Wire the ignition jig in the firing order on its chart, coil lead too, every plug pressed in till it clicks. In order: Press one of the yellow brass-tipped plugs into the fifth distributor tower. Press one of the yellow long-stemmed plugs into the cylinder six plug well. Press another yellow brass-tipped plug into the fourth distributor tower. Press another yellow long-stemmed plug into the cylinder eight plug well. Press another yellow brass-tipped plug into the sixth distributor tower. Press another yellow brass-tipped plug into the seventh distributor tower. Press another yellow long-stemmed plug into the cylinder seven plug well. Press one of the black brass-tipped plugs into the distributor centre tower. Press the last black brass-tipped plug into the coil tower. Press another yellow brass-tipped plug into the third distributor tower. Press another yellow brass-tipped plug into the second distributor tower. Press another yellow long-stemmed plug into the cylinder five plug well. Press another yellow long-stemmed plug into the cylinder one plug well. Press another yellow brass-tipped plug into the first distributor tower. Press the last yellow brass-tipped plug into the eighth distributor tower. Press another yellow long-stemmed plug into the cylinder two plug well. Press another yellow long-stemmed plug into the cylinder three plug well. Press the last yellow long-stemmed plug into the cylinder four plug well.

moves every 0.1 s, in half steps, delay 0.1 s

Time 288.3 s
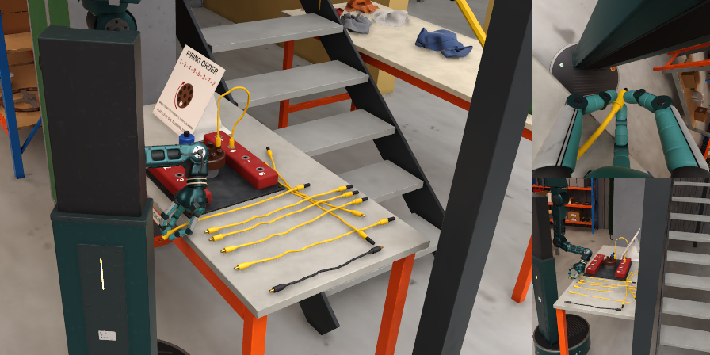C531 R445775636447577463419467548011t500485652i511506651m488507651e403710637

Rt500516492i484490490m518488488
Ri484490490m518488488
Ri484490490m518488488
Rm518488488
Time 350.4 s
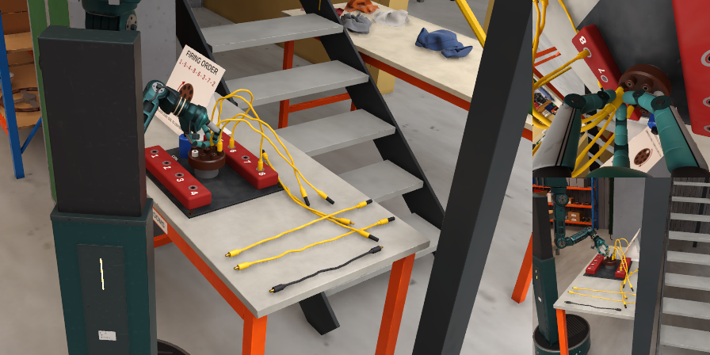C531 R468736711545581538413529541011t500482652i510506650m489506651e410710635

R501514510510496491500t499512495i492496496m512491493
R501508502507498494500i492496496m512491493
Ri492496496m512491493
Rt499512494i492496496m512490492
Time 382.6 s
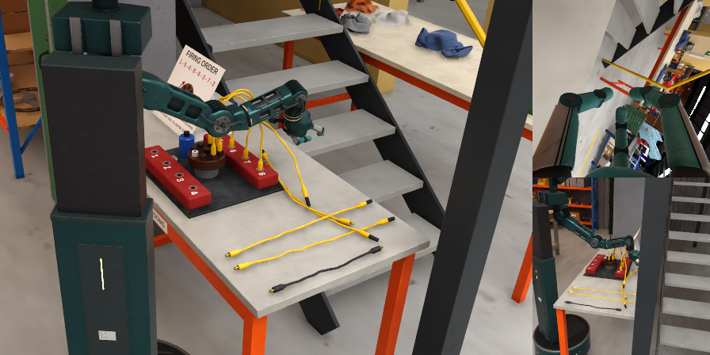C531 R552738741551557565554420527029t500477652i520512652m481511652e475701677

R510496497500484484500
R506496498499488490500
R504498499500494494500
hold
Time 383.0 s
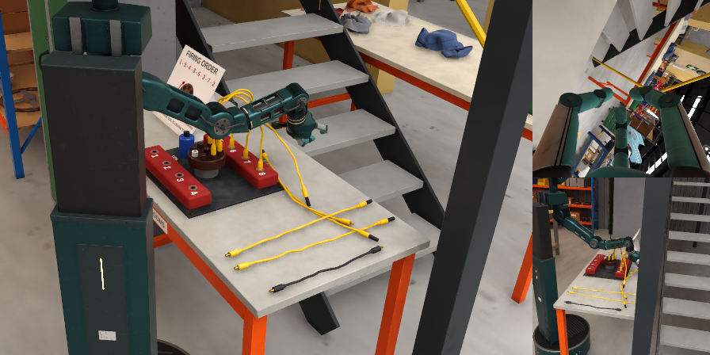C531 R553737741550552570542415533029t500477652i520512652m481511652e475702675

hold
hold
R498496501
R498486501e501484502
R498472501e501468502
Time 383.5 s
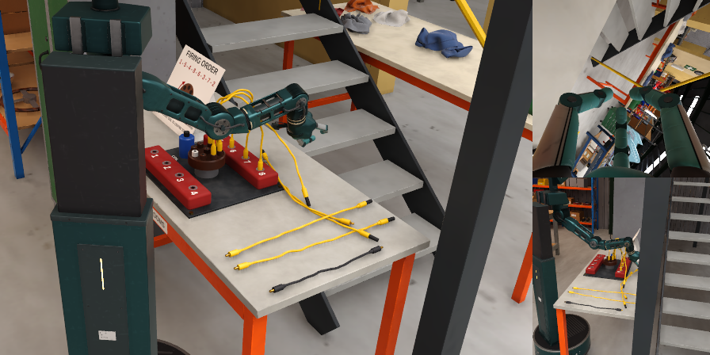C531 R554737741550551570541415532029t500477652i520512652m481511652e475702675

R500456500e501454502
R500448500e502452501
R500444500e502452501
R500448500e502454501
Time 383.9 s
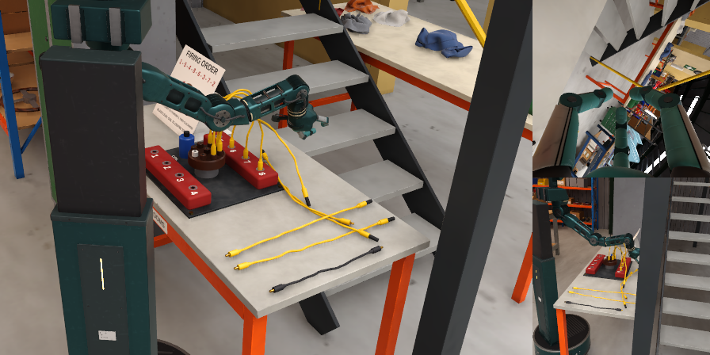C531 R554728741550551570541415532029t500477652i520512652m481511652e475694675

R500454500e500456500
R500456500e500456500
R500456500e500456500
R500454500e500456500
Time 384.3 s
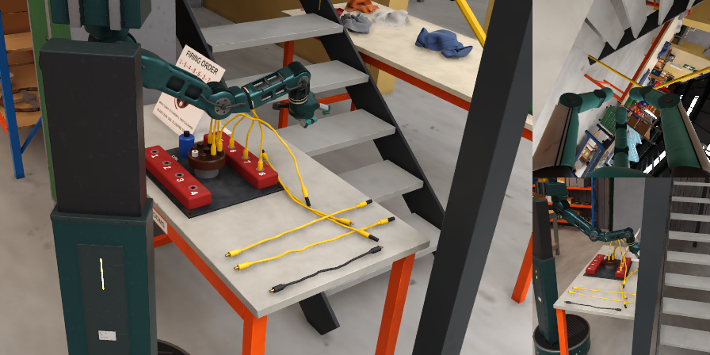C531 R554719741550551570542415532029t500477652i520512652m481511652e475685675

R500456500e500456500
R500458500e500456500
R498468501e498458501
R498482501e498470501
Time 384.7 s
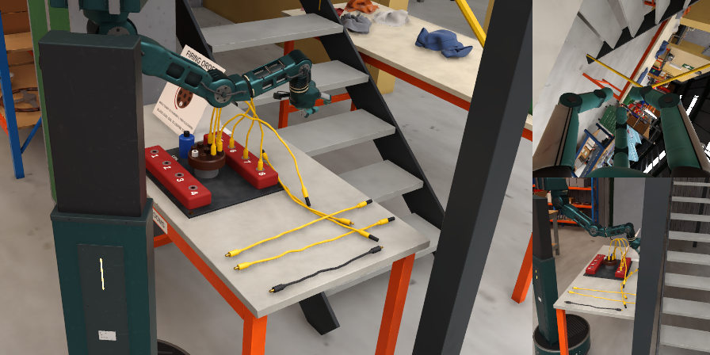C531 R554709741550551570542415532029t500477652i520512652m481511652e475676675

Re500488500
hold
hold
hold
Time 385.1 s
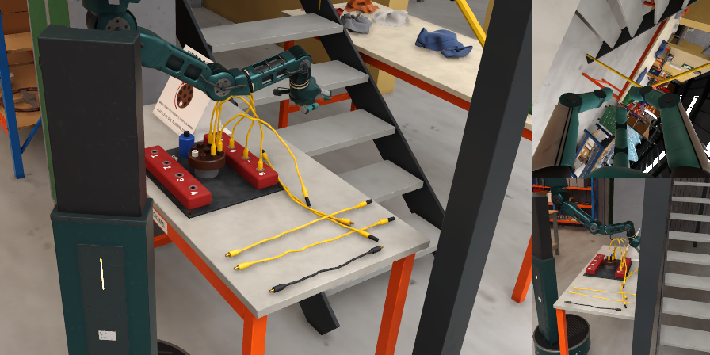C531 R553707741550551570542415532029t500477652i520512652m481511652e475672675

hold
B498500497
B494500486
R499498498 B487500470
R502498493 B480501454
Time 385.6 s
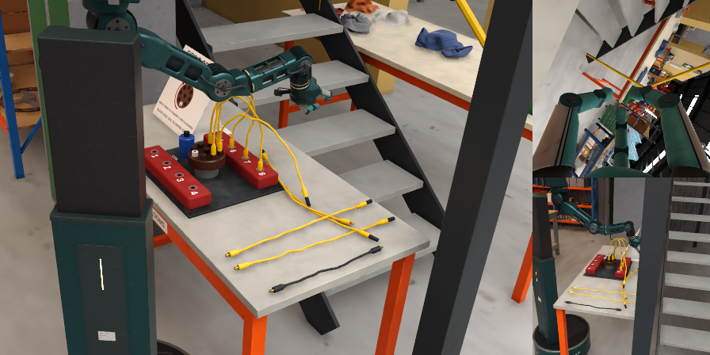C531 R555707739551551569542415532029t500477652i520512652m481511652e475672673

R503498489 B473501442
R503496487 B469502432
R500496492 B466502426
B465502423
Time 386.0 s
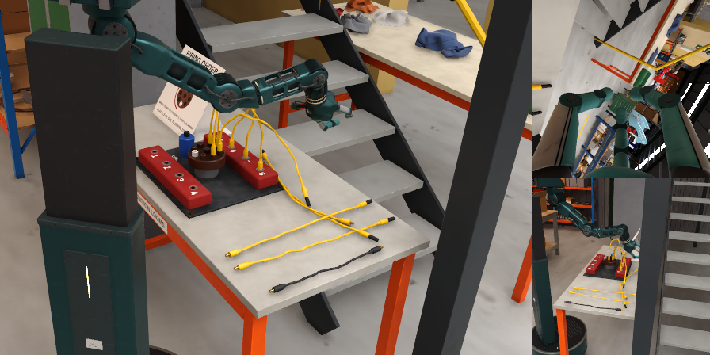C531 R571707705561551561546415525029t500477652i520512652m481511652e482672653

B466502426
B468502430
B472502439
B477501451
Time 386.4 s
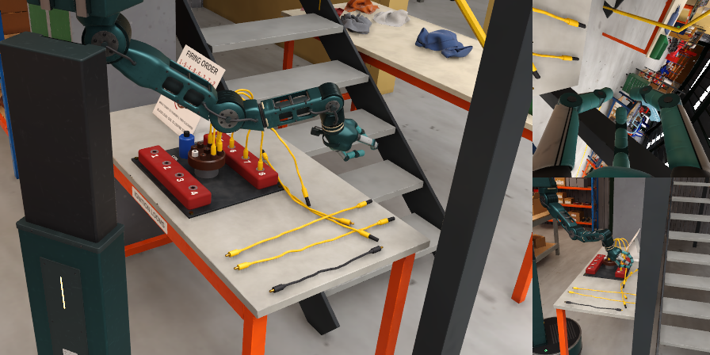C531 R583707654572551547551415514029t500477652i520512652m481511652e486672623

R501500504 B484501465
R500500508 B491501480
hold
R501502512
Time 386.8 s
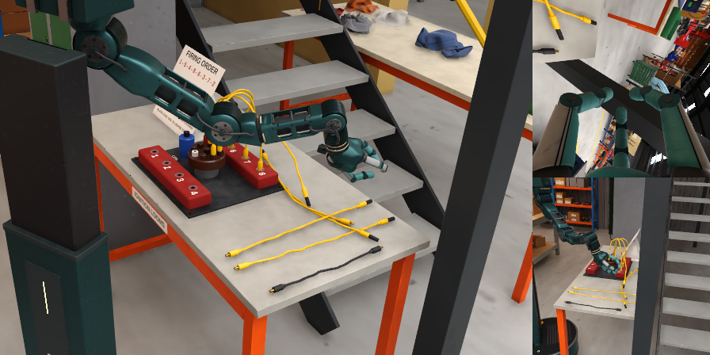C531 R586707627577551538552415508029t500477652i520512652m481511652e485672608

hold
hold
hold
hold
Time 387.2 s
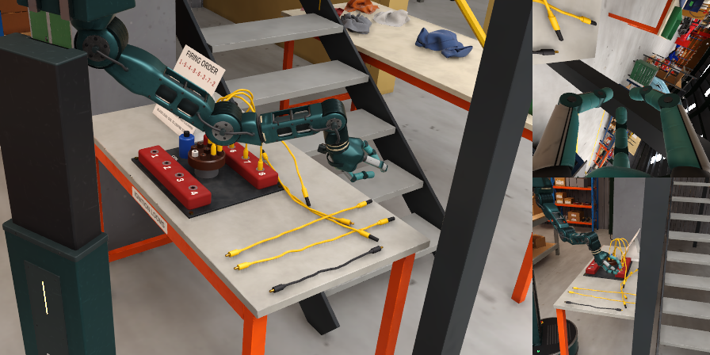C531 R586707629577551538552415509029t500477652i520512652m481511652e485672608

R492504494496492501500 B500500500
R487512491492484502500
R479520485486476502500
R475524477484470502500
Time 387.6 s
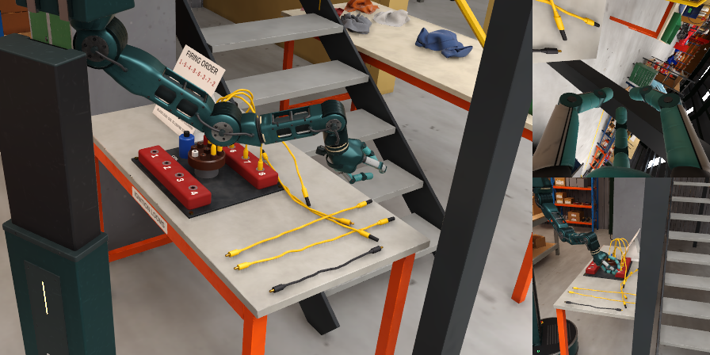C531 R584708628575552541552416514029t500477652i520512652m481511652e485672607

R470524473482466503500
R468524473483466505500
R469524475483466505500
R469524475483466505500
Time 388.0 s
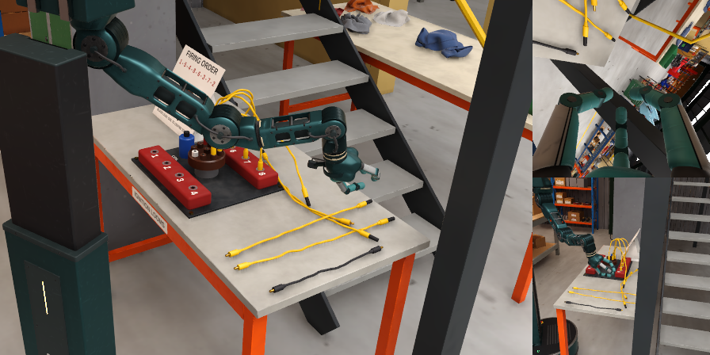C531 R578713623563559550548419535029t500477652i520512652m481511652e485672604

R469524475482464503500
R469522475482464503500
R469522475483466505500
R469522475485466504500
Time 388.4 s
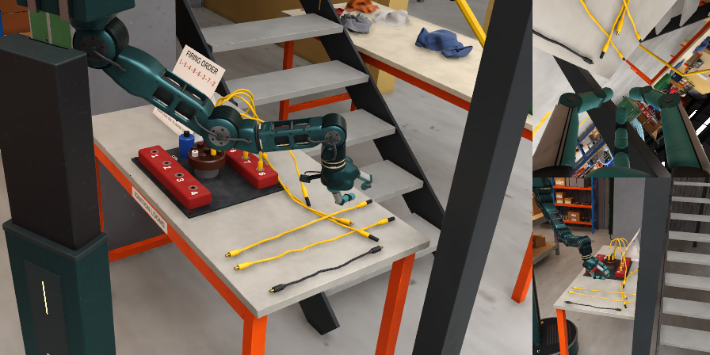C531 R571719618548567556538426556029t500477652i520512652m481511652e485672601

R469522475485466504500
R469522475482466503500
R469522475483466505500
R467522476483466505500
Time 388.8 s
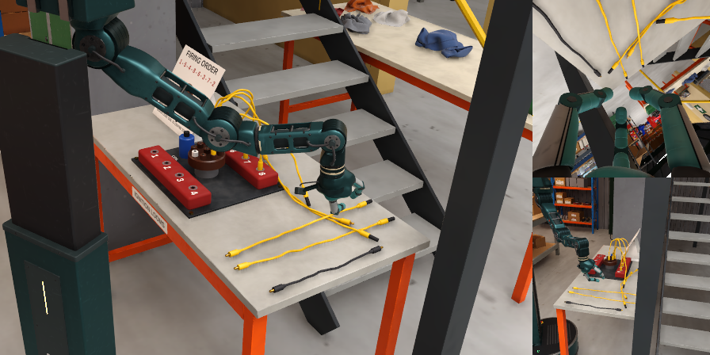C531 R564723613532575558524434572029t500477652i520512652m481511652e485672600

R469520475483466505500
R469522475483466505500
R469522475483466505500
R469522477485466504500
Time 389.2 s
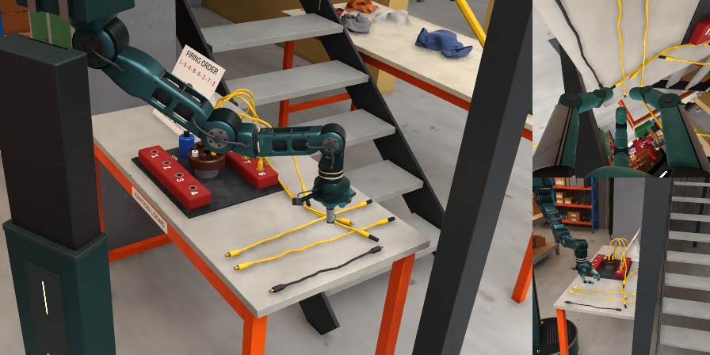C531 R557728607516583554506444583029t500477652i520512652m481511652e484673599

R471522477485466504500
R473522476483466507500
R473522476483464507500
R473520476483464505500
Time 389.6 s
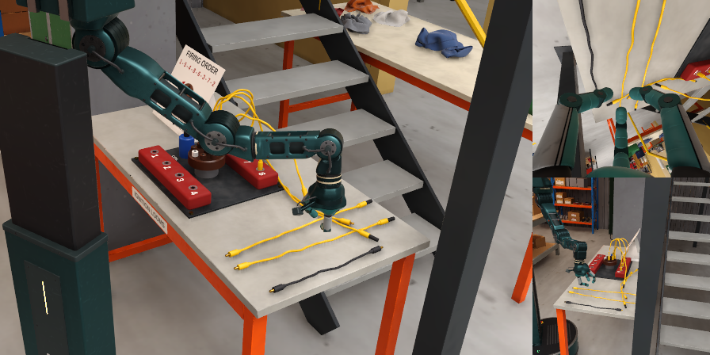C531 R551733602500589546487454588029t500477652i520512652m481511652e483674599

R471522477483466505500
R474522478483466507500
R475522477485466506500
R475522476485466506500
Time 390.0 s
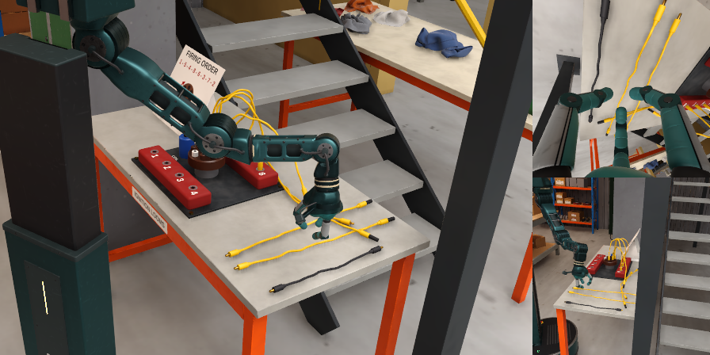C531 R545737597486593533466464587029t500477652i520512652m481511652e481677600

R473522476483466507500
R475522477483466507500
R476524479484466508500
R478524479484466508500
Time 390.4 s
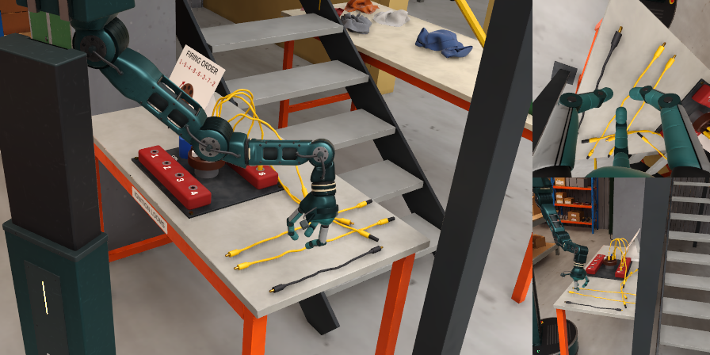C531 R539742591475595518447471580029t500477652i520512652m481511652e479680601

R478524479484466508500
R478524481483466507500
R481524482483466507500
R479524485485466506500
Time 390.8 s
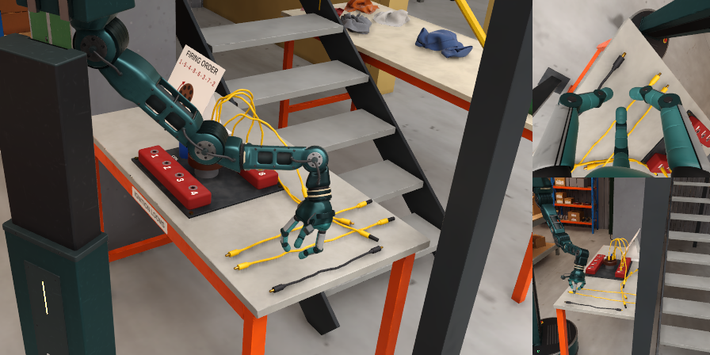C531 R535747586467595500430476568029t500477652i520512652m481511652e475684603

R484522488487470505500
R488520493489474505500
R490516494491482504500
R495510497495488503500
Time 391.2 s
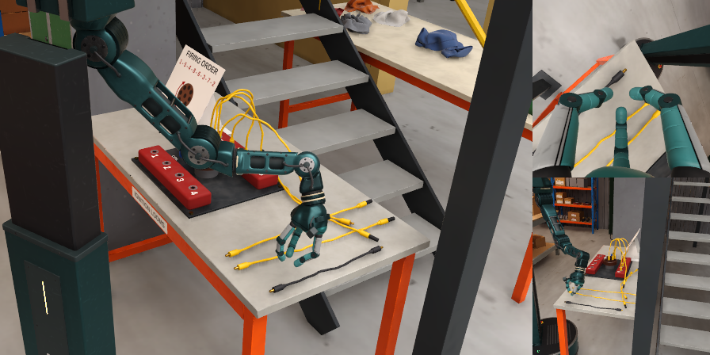C531 R531752583465592483418479553029t500477652i520512652m481511652e471688605

R498506499498492501500
R498504501498496501500
R498502501
hold
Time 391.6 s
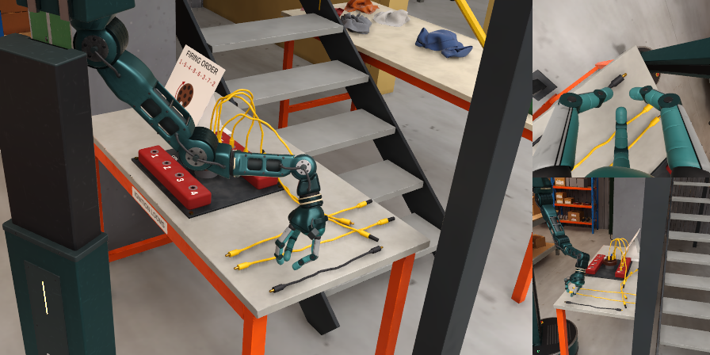C531 R530753583465591478415479549029t500477652i520512652m481511652e470689606

hold
hold
R497510497500498500500
R492524494499498502500
R487538489497496505500
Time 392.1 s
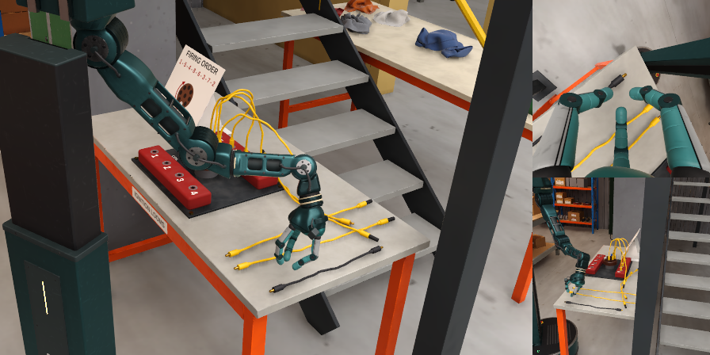C531 R531754583465591478415479548029t500477652i520512652m481511652e470689606

R489544488497496503500
R489546488497496503500
R489542488499496502500
R491534490499496502500
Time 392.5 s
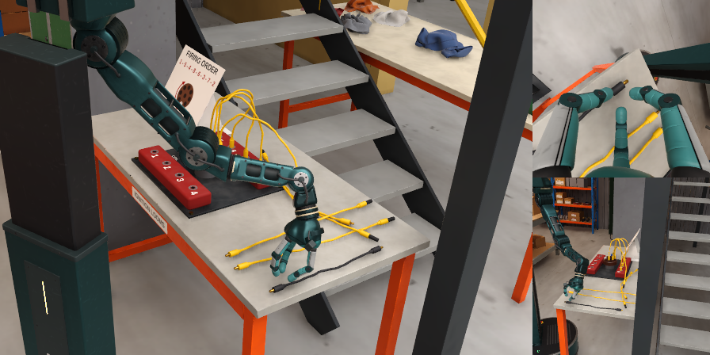C531 R528762580463589475414478547029t500477652i520512652m481511652e471689606

R492528494
R495522497
R495518497
R497514497
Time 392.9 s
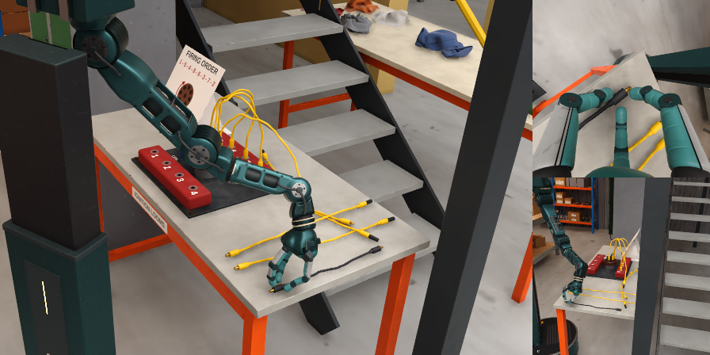C531 R526769579462589474414477545029t500477652i520512652m481511652e472687605

R498510499
hold
hold
Rt500501501i498499500m502499500
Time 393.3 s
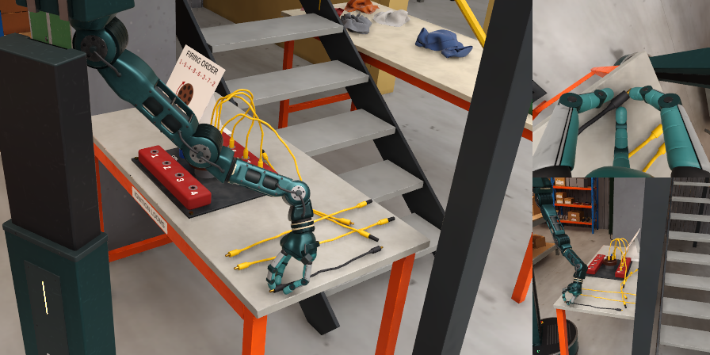C531 R526770578463589474414477545028t500478652i520512652m481511652e473687605

Rt500503501i496498500m504498500
Rt500503501
Rt500504500i496498500m504498500
R496504501t500502500m502499500
Rt500504498i493496497m506496497
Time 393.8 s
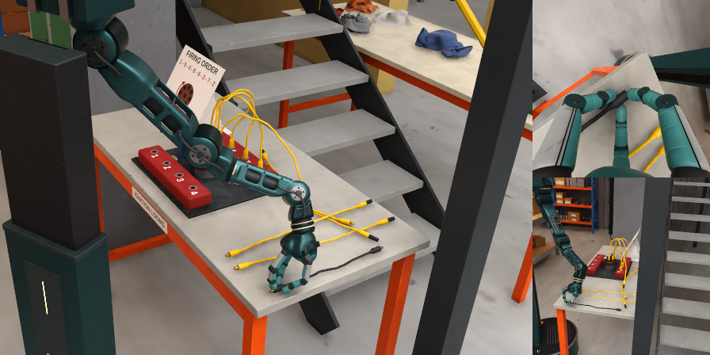C531 R526770578463589473414478545020t500482652i517510653m484509652e473687605

hold
R492498500t500505498i493496496m507496496
R486492502m506496497
R471486499499500502500i495497498
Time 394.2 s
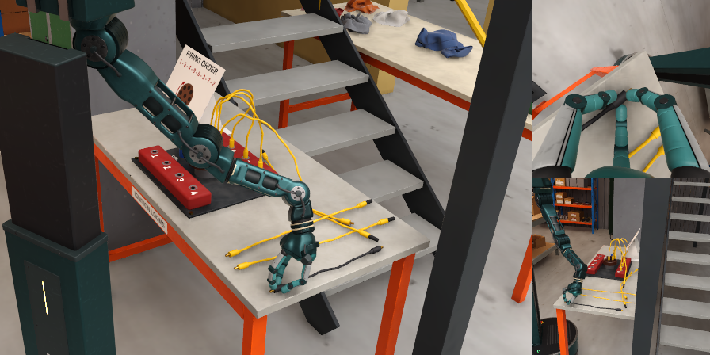C531 R526770578463589474414477545016t500484651i514508651m486508651e472687605

R458480497497500503500t500505498i497498499m506496497
R444480490497500505500t500506498i496497499m507495497
R435484482497500505500t500507497i495497498m508494496
R431490475497500505500t500508497i494496497m509494496
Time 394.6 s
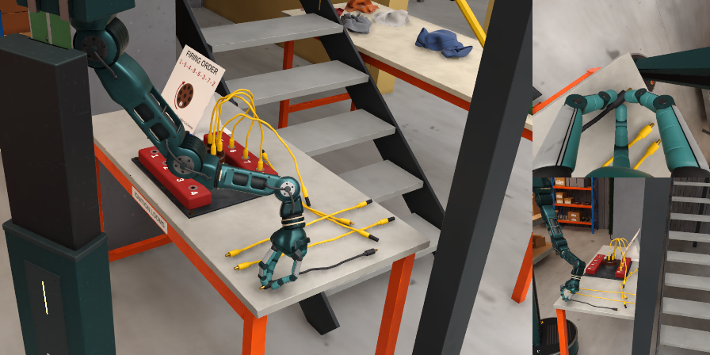C531 R518767577461588472414476545014t500484652i513507651m486508651e461696605

R430496471497500505500t500509496i493495496m510493495
R432502468497500505500t500509495i492495495m511492494
R432508468497500505500t500510495i491494495m512491493
R434516468497500505500t500511494i490493494m513491492
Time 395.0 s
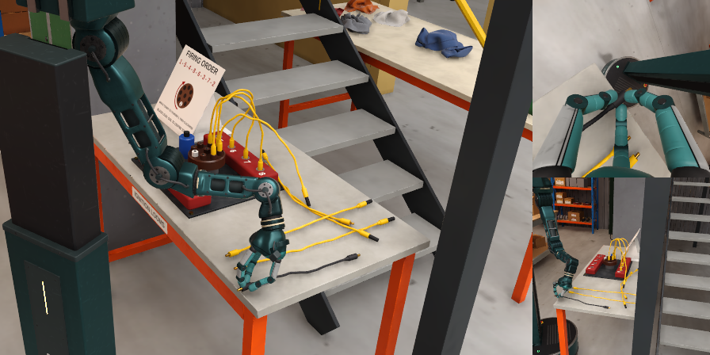C531 R504766572459586471415475546013t500485652i512507651m487508652e447704604

R438522467497500505500i489493493m514490491
R451524471497502503500t500512494i488492493m514489491
R463524477497504503500t500509495i490494494m511492493
R478520485497500503500t500503498i497498498m504497498
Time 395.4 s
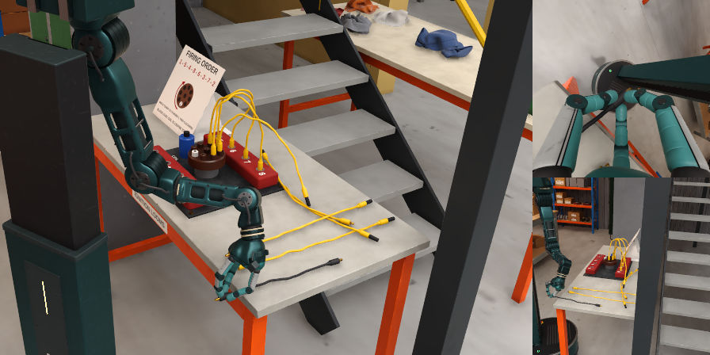C531 R491770565457585470416474547013t500485651i512507651m487508651e437707603

R487516491497496505500t500499500i501500500m499500500
R498512499494496510500t500499500i502501500m499501500
R505510505491500515500t500498500i502501500m498501500
R510508508488500516500t500498500i503502500m498501500
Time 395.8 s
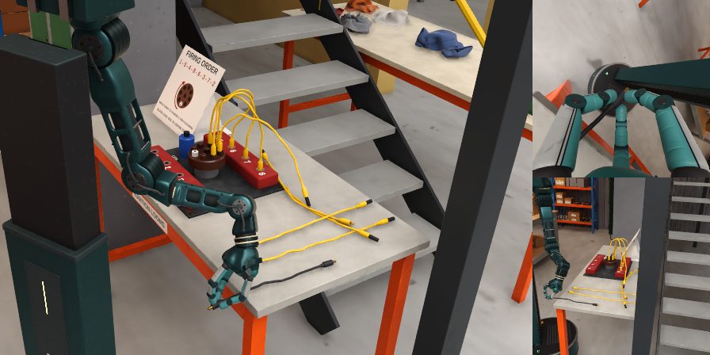C531 R488773563454582467416471547016t500483651i513507651m485509652e436707603

R510508508488500516500t500497500i503502500m498501500
Ri503502500m498501500
Rt500498501i503502501m498501501
R498498501500500500500t500498501i503502501m498501501
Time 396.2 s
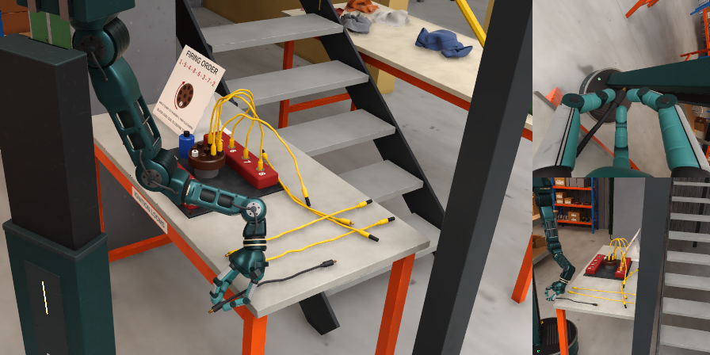C531 R489774564446574461420467549022t500480651i516509651m483510652e444705603

hold
R500500500m499501500
Rt500499500
R502502499
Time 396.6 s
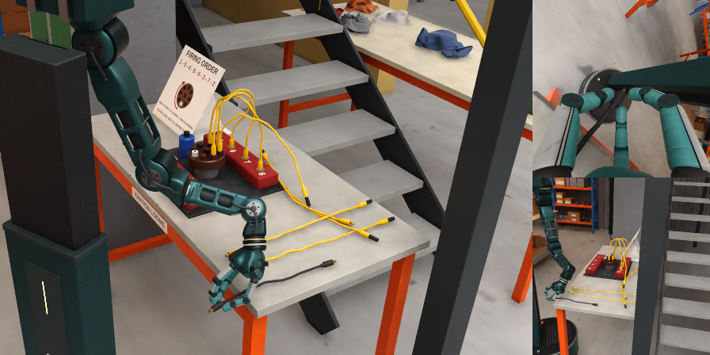C531 R489774564446574461419467549026t500479652i519511652m482511653e444705604

R500506500501502502500
R498510501501504504500
R499512502502504506500
R499512502
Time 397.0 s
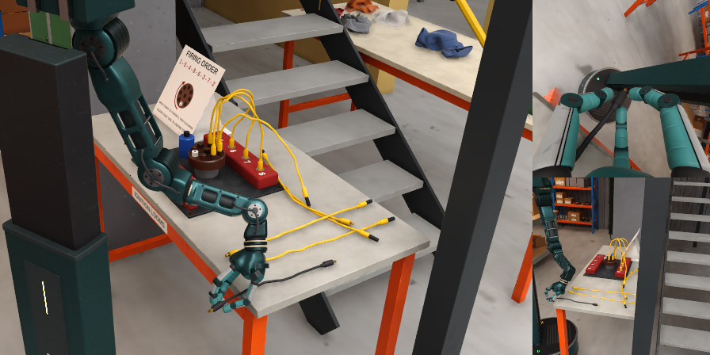C531 R489775564444574462421465550027t500478652i519511652m481511652e446704603

R501510502503502503500
R498508501
hold
hold
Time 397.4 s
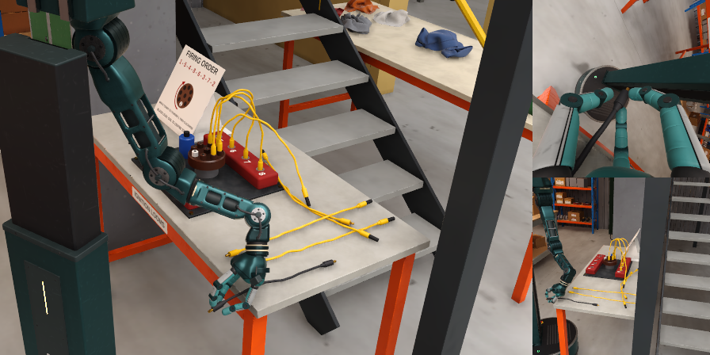C531 R489777564441573464423462551027t500478652i519511652m481511652e449703603

Rt500501500i500500501m501499500
Rt500505500i497498500m504498500
Ri496498500
Rt500505500i495497500m504497500
Rt500505500i496498500m504497500
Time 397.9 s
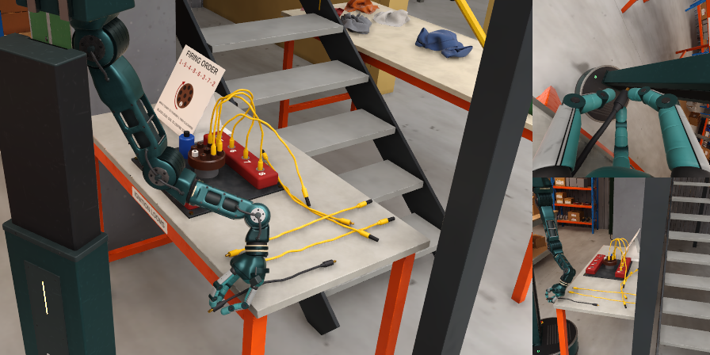C531 R489778564441573464422462551021t500482652i517510652m484509653e449703603

Ri496498500m504498500
Rt500505497i493496496m507496496
Rt500511494i485492491m515492491
Rt500514492i482490488m518489488
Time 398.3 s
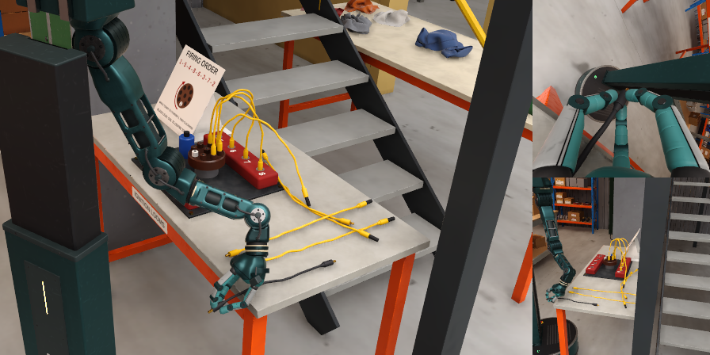C531 R489778564441573464422462551014t500485653i514508653m487508653e449703603

Rt500515492i482489488m519489488
Rm519489487
hold
hold
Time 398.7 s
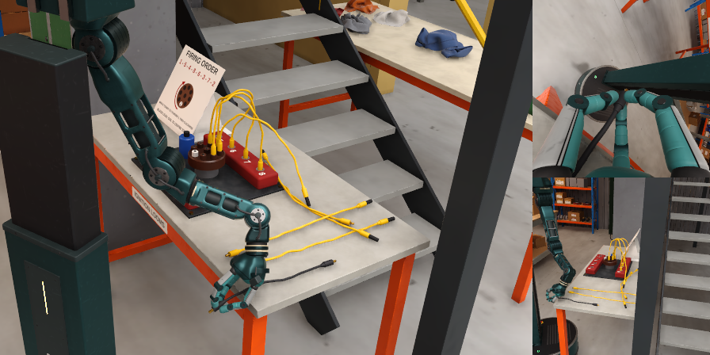C531 R489778564441573464422462551011t500486651i512507651m488507651e449703603

Rm519489488
hold
hold
hold
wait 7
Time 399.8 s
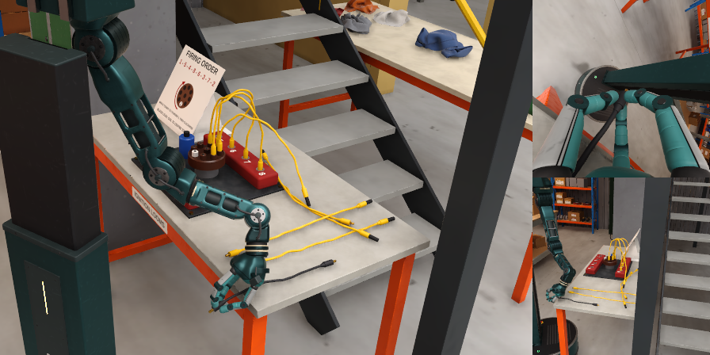C531 R489778564441573464422462551011t500486651i512507651m488507651e449703603

R499488511499502498500t500521487i474485480m527484480
R497474521499502496500t500523485i471483477m529483477
R495460535500500492500t500524485
R493448545501500489500m529483476
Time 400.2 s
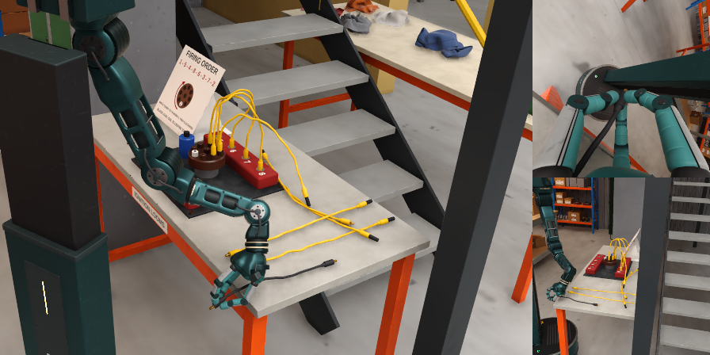C531 R488775566442573464422464552010t500487651i512507651m488507651e446704604

R492438556505502486500m530482476
R491434560507502486500m530482476
R490430565506500484500m529482476
R491428567508498481500
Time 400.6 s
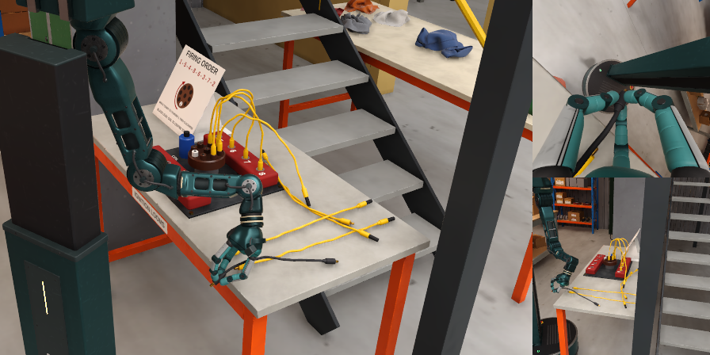C531 R487763577450580466419470551010t500487651i512507651m488507651e436708607

R491424567508498481500
R488420565509496479500
R484420564509496479500
R482420565508496477500
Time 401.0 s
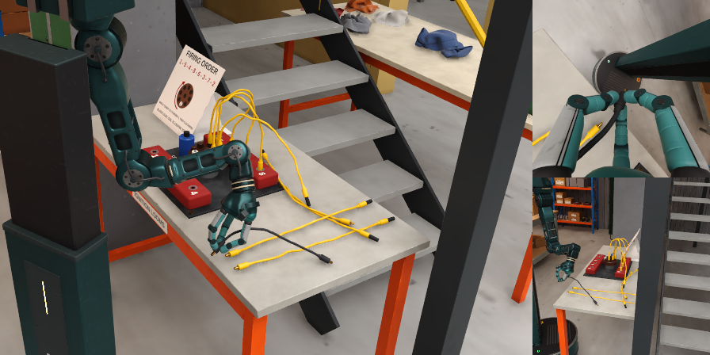C531 R486748591463588470414480548010t500487651i512507651m488507651e428709609

R478422566510496477500
R474426567514496476500
R469436572518496475500
R469444578522498474500
